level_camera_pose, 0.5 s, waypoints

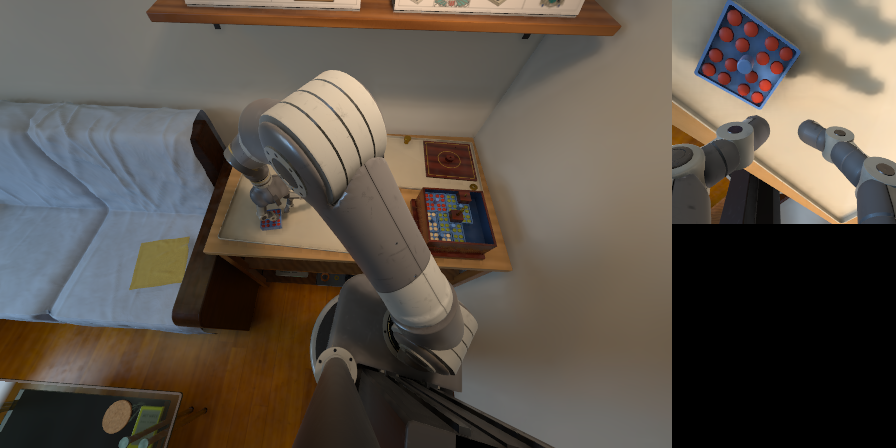R -196 693 399, 8 100 -1, 78 -6 63, 23, tips 0 -24 176, 30 119 162, 0 22 178, -30 125 157. Base. Camera 787, 0 89 45, 100 0 0
R451673350508600499578494563023t500500500i500500500m500500500r500500500 B500500500

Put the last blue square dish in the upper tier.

R438677353504600503571495570022t500501500i500502498m500499500
